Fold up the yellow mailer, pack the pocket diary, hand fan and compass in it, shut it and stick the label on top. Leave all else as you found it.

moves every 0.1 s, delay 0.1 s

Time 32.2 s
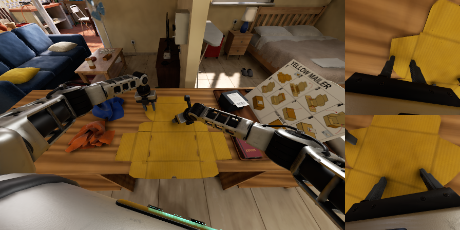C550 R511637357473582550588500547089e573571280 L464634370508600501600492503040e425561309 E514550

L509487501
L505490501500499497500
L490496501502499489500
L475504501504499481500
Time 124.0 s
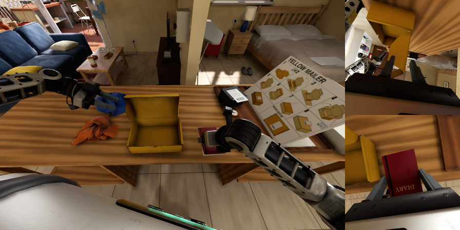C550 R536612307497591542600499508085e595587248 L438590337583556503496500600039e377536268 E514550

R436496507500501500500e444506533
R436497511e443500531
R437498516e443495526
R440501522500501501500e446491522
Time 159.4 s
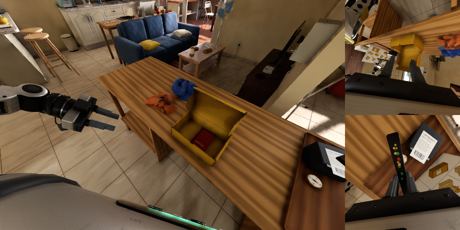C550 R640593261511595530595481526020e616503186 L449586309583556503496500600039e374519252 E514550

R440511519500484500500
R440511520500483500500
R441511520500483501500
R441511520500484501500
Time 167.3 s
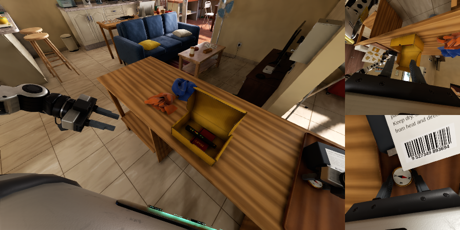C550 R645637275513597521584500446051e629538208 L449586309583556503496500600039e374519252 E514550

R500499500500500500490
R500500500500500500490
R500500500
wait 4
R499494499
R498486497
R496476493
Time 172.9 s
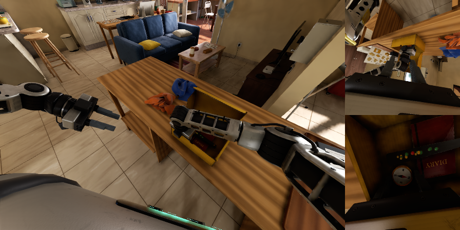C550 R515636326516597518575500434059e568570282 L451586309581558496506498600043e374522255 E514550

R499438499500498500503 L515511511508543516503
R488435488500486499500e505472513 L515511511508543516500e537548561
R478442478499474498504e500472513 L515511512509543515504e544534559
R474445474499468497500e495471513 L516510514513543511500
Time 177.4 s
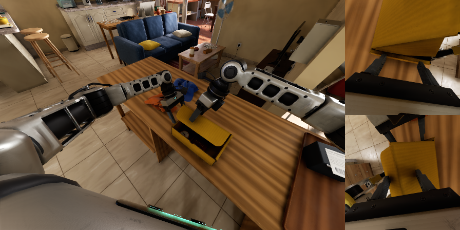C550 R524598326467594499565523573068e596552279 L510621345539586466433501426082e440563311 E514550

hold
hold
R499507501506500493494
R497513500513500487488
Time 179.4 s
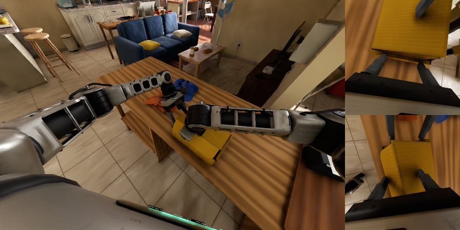C550 R519613320503591541563467570079e588555282 L510621345539586466433501426083e440563311 E514550

R495518495492500507500
R498518498495500505500
R499515500
R500509501
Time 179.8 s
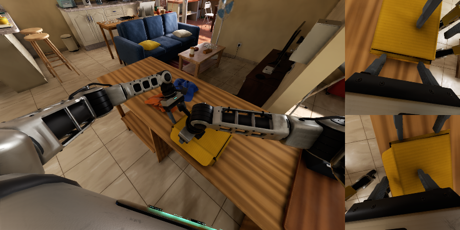C550 R517620317492596527566485574079e589560280 L510621345539586466433501426083e440563311 E514550

R500506501
R501505501 L499511499
R501499501498499501500 L498501498
R501490501 L498489497
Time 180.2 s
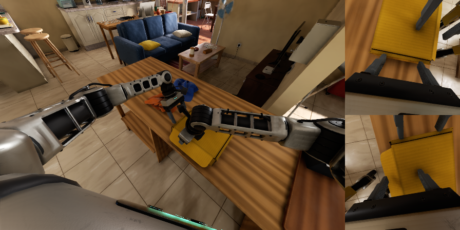C550 R516621317492596528566484573079e589560280 L510621345539586466433501426083e440563311 E514550

R500475501 L499475497
R500466500 L500467498
R500477500e502487504 L500478500
R500492501e500492503 L500492500
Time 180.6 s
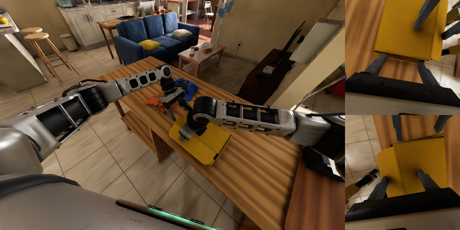C550 R516611317491596526566486574078e590556280 L509612343537587467434500425083e436560312 E514550

hold
hold
R505494504495500504506 L499518500e501504498
R509487508491500508500 L498534499e503510496
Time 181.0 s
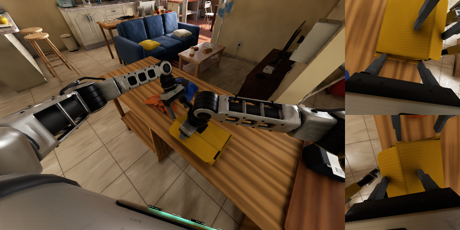C550 R516609317491596526566486574078e590554281 L509610343537587467433500425083e436560312 E514550

R510486511493501507496 L499534498
R508490510497500503489 L500523499
R506494508501500499500 L500512500
R506498507504500496491 L498512500
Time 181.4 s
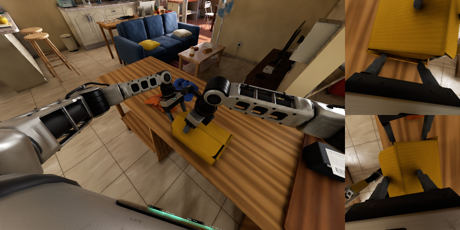C550 R520604321483597517566499575074e594552280 L509621343538586467433500425083e438563311 E514550

R505502506506500495500
R503505505507500494492
R502507503507500493500
R501508503506500493500
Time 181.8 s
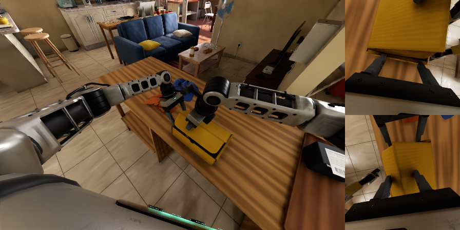C550 R521604323489596524566489574058e594551281 L509621343538586466433500425083e438563311 E514550

R501506502504500496500
hold
hold
R502502503503500497494
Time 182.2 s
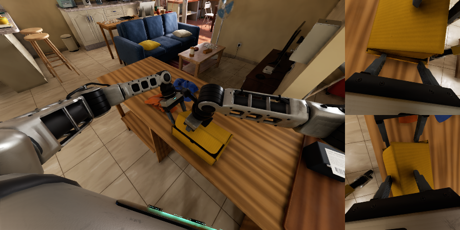C550 R522606323494595530565480573058e592551282 L509621343538586466433500425083e438563311 E514550

R503503504506501495491
R502505503507500493500
R501507502507500493500
R499509501507500493500
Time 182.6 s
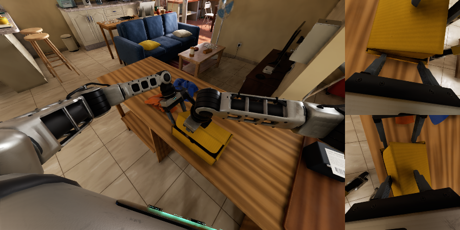C550 R522606323500593537564472572058e591551282 L509621343538586466433500425083e438563311 E514550

R499511500508500493500
R498512499508500493500
R498512499507501493500
R499512500506500494500
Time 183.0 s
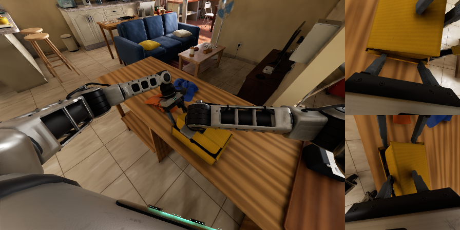C550 R521610323508589546561459568050e587553284 L509621343538586466433500425083e438563311 E514550

R499510500505500495500
R500506501503500497500
hold
R501502502
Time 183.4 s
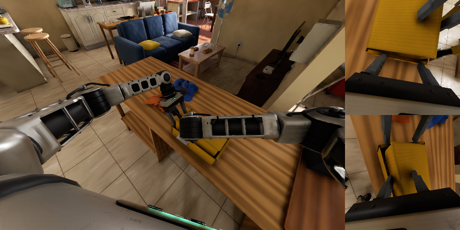C550 R520614321515583553557449564050e583556285 L509621343538586466433500425083e438563311 E514550

hold
R501502502499501500508
R499503500495501505500
R496506497489501510510
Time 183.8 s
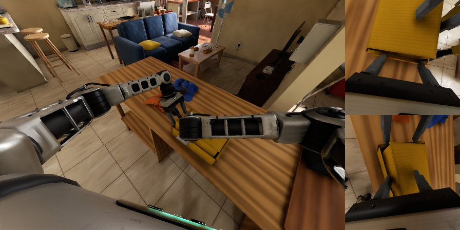C550 R520614321515584553557449564058e583556285 L509621343538586466433500425083e438563311 E514550

R495509495486501512500e512501494
R493510494486500513509
R494511494489500511500
R495511495491500509500
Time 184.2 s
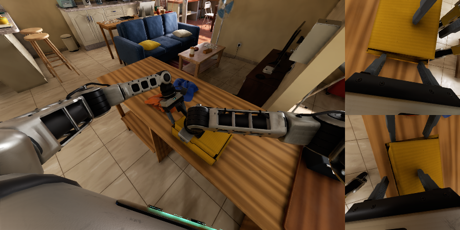C550 R518617319499594535565474571078e587557282 L509621343538586466433500425083e438563311 E514550

R496510497493500507500
R498509499495500505500
R499507500
R500506500
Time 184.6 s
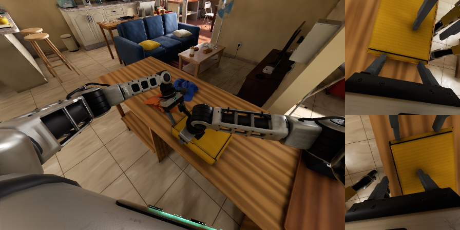C550 R517621318491596527567486573078e589559280 L509621343538586466433500425083e438563311 E514550

hold
R500501501 L499510499
R500494501 L501501501
R500485501 L503490503501501501500
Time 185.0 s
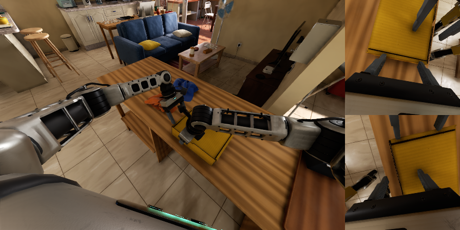C550 R517621317491596526567486573077e589560280 L509621343538586466433500425083e438563311 E514550

R501473501 L504476503501501501500
R501467500 L502467501
R500477499 L500478501
hold
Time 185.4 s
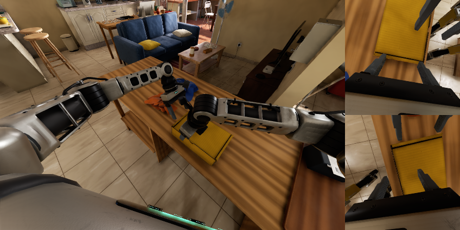C550 R517611317491596527567486573077e590555281 L510612344537587466433500426083e438560312 E514550

R500500501 L500500500
hold
R503498499500499500500
R521487495501498499500
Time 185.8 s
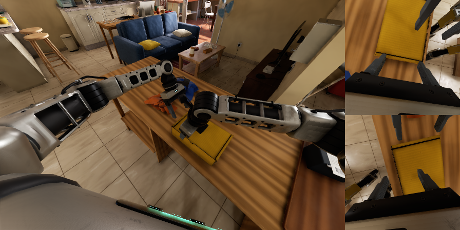C550 R517609317491596526567486573077e590554281 L510610344537587466433500426083e438559312 E514550

R542476491502497499503e540480479
R557478488503497499500
R562486486503496499500
R564493486502496499500
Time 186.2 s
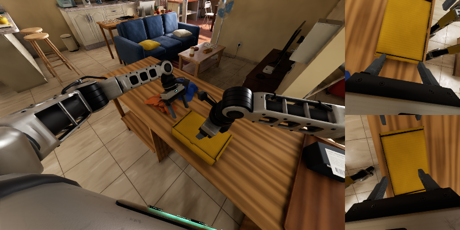C550 R536601313491595529563483575080e605548273 L510611344537587466433500426083e438559312 E514550

R564495486502496499500
R564496486503496499500
R564497485503496499500
R565499485502497499500
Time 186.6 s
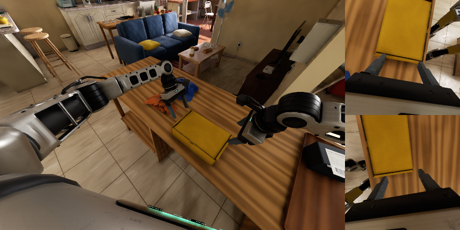C550 R564599308490594533558479578080e623543248 L510611344537587466433500426083e438559312 E514550

R565500486502497499500
R565500486503496499500
R564500486503496499503
R564501486503496499500
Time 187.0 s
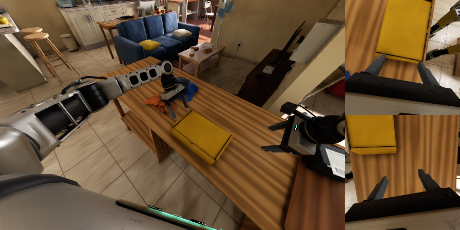C550 R592599302489593536554475581080e630537221 L510611344537587466433500426083e438559312 E514550

R565501486503496498500
R565502484503496498500
R564503484503496499500
R563505484502496499500
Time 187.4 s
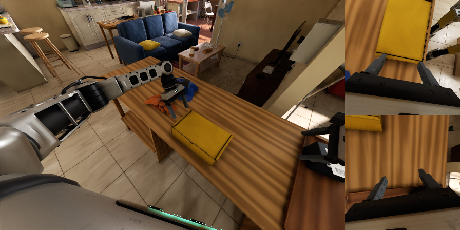C550 R616599297489591539549471582083e629532205 L510611344537587466433500426083e438559312 E514550

R563506483502496499500
R563508482503496498500
R561511480503497498500
R554520477
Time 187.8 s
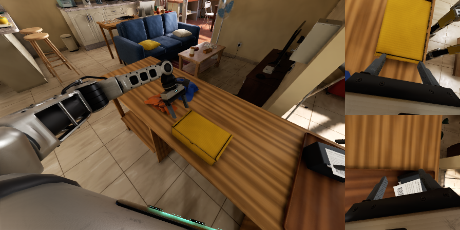C550 R647602289487590542544467583083e628530202 L510611344537587466433500426083e438559312 E514550

R544526476
R526519484
R509507494
hold
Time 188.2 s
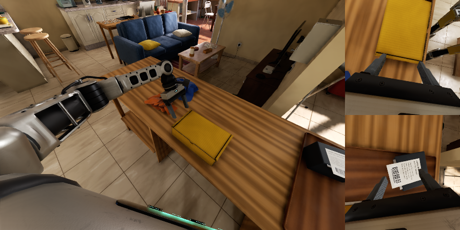C550 R663610281487589543543466583083e629532205 L510611344537587466433500426083e437559312 E514550

hold
R502513502
R504524504
R503526505
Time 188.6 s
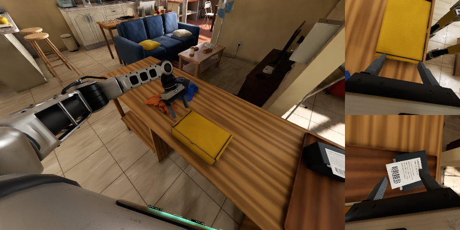C550 R663614282488589543543466584083e629533206 L510611344537587466433500426083e438559312 E514550

R502519505
R502504504
R503491504
R503485504500501500500
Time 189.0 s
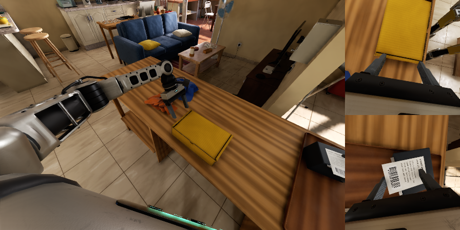C550 R664619283487589543543466584084e630536211 L510611344537587466433500426083e438559312 E514550

R503486505500501500496
R502490504
R501494502500500500482
R499498499496500502500
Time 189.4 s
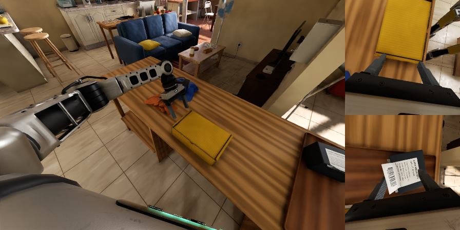C550 R665614285487590542544467584068e630535211 L510611344537587466433500426083e438559312 E514550

R499503499492500504474
R498503497489500506500
R497503494487500507477
R497503494487500507500
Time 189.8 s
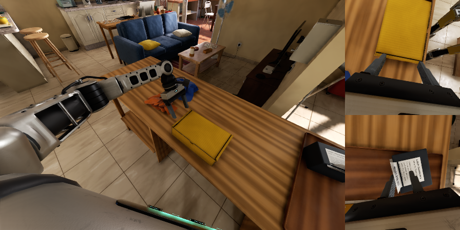C550 R664614284481593531546480587023e630537215 L510611344537587466433500426083e438559312 E514550

R497502495489500506500
hold
R499500498498500501500
hold
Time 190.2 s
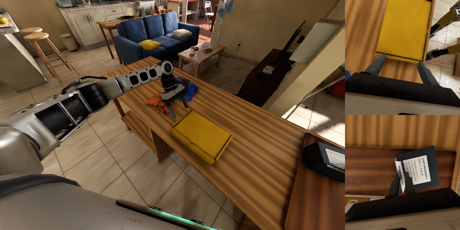C550 R663615282475595519546494588013e630540222 L510611344537587466433500426083e438559312 E514550

R500500500500500500487
hold
hold
hold
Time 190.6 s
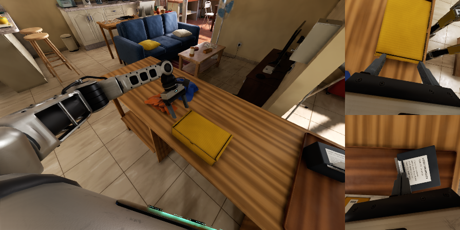C550 R663615282475595519546495588000e630540222 L510611344537587466433500426083e438559312 E514550

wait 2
R502491504499500501500
R504482508
R507475513503500498500
R508474514507500496500
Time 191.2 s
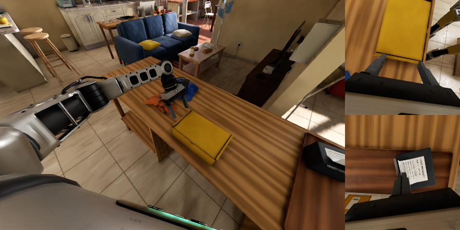C550 R664610284474595518546495589000e630539224 L510611344537587466433500426083e438559312 E514550

R509472515510501494500
R509471517511500494500
R509471518512500494500
R509470517512500494500
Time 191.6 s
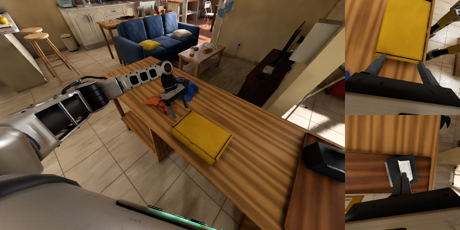C550 R668597291482593532545479587000e630536221 L510611344537587466433500426083e438559312 E514550

R508467514507500496500
R506467511
R503480507
R501493502
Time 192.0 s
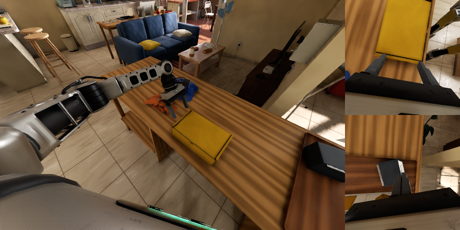C550 R671584296486591540544469584000e630534220 L510611344537587466433500426083e438559312 E514550

hold
hold
R480493509503502498500
R458487517505503497500
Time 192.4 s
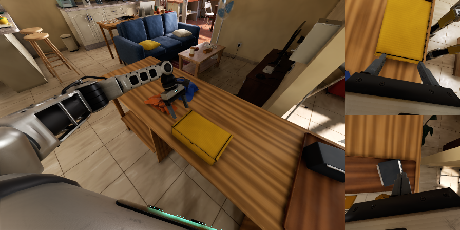C550 R670583297487591540544469584000e630534221 L510611344537587466433500426083e438559312 E514550

R446490518505503496500
R443498518505503496500
R441502518505503497500
R441503516505503497500
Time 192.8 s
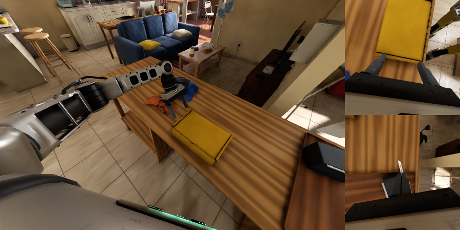C550 R650580304494588547546461580000e630532210 L510611344537587466433500426083e438559312 E514550

R441502515506503497500
R440503515506503497500
R440504514505503497500
R440504513505504497500
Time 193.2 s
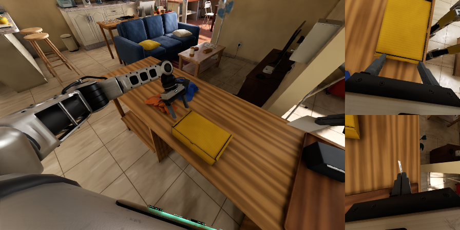C550 R621581311501583555547451573000e629532209 L510611344537587466433500426083e438559312 E514550

R440504512505504497500e502504526 Le500500500
R441504511505503497500
R441503511505503497500
R440506509505504497500
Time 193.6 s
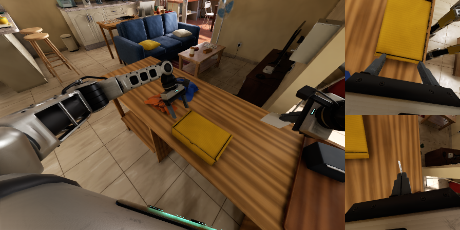C550 R595583315508579561548443567000e630534219 L510611344537587466433500426083e438559312 E514550

R440505509505504497500
R441505508505503497500
R441506506505503496500e474519566
R440506503505504496500e464519568 L500503500
